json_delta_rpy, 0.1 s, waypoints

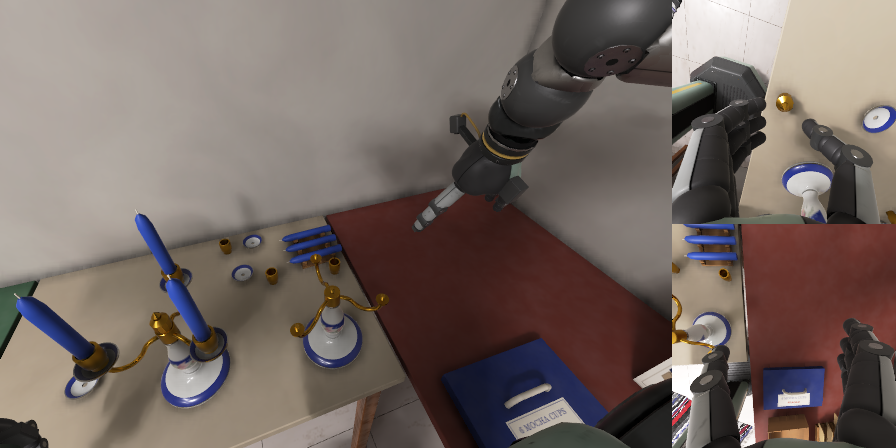R 433 -358 311, 33 -10 -94, 6 -99 13, 126, tips 0 -75 145, 23 74 147, 0 74 147, -23 74 147. L 342 341 79, -1 0 -100, 97 22 -1, 42, tips 0 31 145, 23 -29 147, 0 -29 147, -23 -29 146. Base. Camera 133 -28 619, 71 -26 -66, -34 -94 0

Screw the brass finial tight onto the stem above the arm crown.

{"right": {"position": {"x": 0.1, "y": -0.7, "z": -0.6}, "rotation": {"roll": -0.1, "pitch": 0.0, "yaw": 0.0}}, "left": {"position": {"x": -0.4, "y": 0.4, "z": -10.6}, "rotation": {"roll": 0.1, "pitch": 0.0, "yaw": 2.3}, "thumb": {"thumb_x": 0.0, "thumb_y": 0.9, "thumb_z": 0.5}, "index": {"index_x": 0.0, "index_y": 0.0, "index_z": -0.6}, "middle": {"middle_x": 0.0, "middle_y": 0.2, "middle_z": -0.2}, "ring": {"ring_x": 0.0, "ring_y": -0.4, "ring_z": -0.3}}, "base": {"forward": 0.1, "left": 0.0, "turn_left": 0.0}}
